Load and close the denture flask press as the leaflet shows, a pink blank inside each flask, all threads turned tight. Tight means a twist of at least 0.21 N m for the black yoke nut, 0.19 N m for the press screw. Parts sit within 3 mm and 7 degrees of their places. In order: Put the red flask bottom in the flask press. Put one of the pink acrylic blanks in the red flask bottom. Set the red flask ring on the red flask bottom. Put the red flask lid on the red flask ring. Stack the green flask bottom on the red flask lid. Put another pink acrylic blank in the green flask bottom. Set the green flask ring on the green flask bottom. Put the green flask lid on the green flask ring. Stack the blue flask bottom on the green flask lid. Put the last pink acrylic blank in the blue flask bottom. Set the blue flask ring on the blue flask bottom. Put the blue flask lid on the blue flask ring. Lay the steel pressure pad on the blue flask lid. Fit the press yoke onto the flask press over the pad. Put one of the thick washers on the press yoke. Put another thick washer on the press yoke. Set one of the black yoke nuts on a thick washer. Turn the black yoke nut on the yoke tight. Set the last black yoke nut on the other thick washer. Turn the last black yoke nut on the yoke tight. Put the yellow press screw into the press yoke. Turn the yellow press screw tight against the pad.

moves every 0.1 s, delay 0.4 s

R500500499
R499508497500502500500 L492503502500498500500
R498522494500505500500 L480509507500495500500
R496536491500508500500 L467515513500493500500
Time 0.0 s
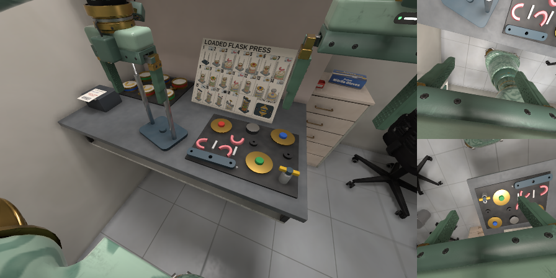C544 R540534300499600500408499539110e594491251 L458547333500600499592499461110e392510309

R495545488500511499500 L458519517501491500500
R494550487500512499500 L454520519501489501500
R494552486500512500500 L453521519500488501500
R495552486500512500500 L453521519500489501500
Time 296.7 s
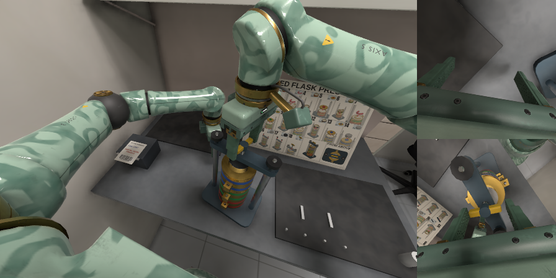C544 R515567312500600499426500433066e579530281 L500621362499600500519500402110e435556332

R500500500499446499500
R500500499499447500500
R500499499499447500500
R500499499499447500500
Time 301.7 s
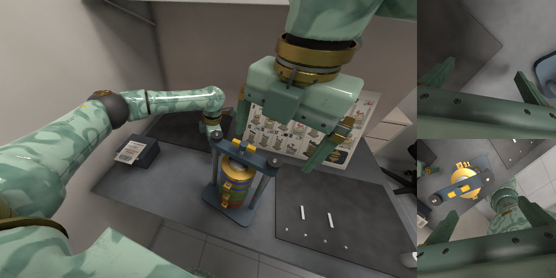C544 R524549292500600501574501432110e592509269 L500621362499600500518500402110e435556332

hold
hold
hold
hold
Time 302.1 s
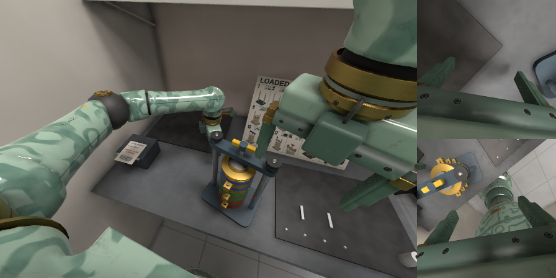C544 R528550282500600501574501432110e597512266 L500622362499600500519500402110e435556332

hold
hold
hold
hold
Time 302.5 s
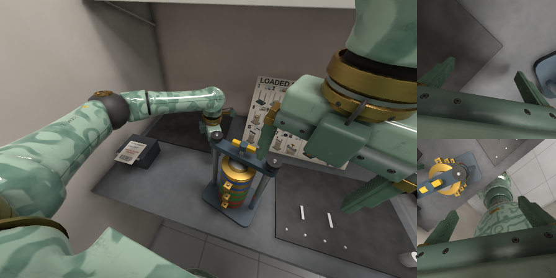C544 R528550282500600500574500432110e597512266 L500622362499600500518500402110e435556332

hold
hold
hold
hold
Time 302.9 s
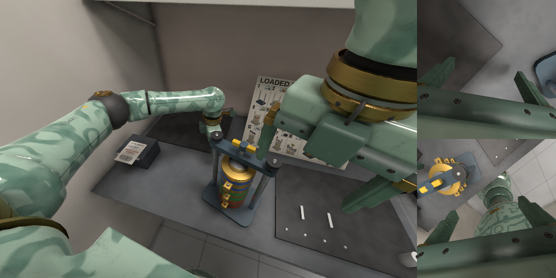C544 R528550282500600500574500432110e597512266 L500622362499600500519500402110e435556332

hold
hold
hold
hold
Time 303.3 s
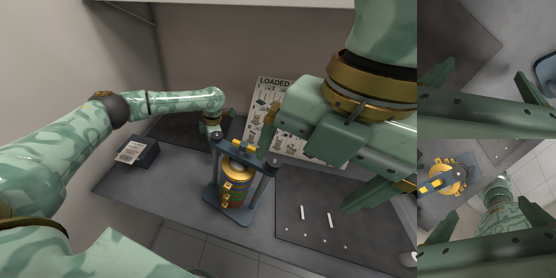C544 R528550282500600500574500432110e597512266 L500622362499600500519500402110e435556332

done
